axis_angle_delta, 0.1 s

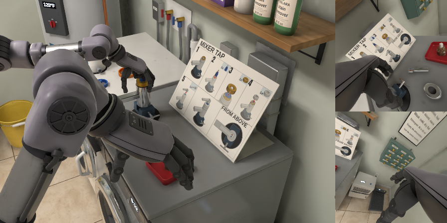R 457 -200 403, 0 0 -100, 100 0 0, 96, tips 15 -12 123, 26 105 124, 5 106 125, -16 106 122, -40 102 103. L 470 435 174, -1 1 -100, -100 0 1, 67, tips 15 -5 125, 24 -88 126, 5 -88 125, -11 -40 65, -27 -38 59. Base. Camera 430 -603 822, 12 80 -59, 99 -15 -1

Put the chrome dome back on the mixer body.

right position: 0.0 0.0 0.0; rotation: 0.17 -0.99 0.02 0.1
left position: -1.3 -3.9 -4.3; rotation: -0.02 0.00 -1.00 24.0; gripper: 6.8; thumb: 0.0 0.1 0.0; index: 0.0 -0.1 0.0; middle: 0.0 0.0 0.0; ring: 0.0 0.0 0.0; little: 0.0 0.0 0.0
base: 0.0 0.0 0.0
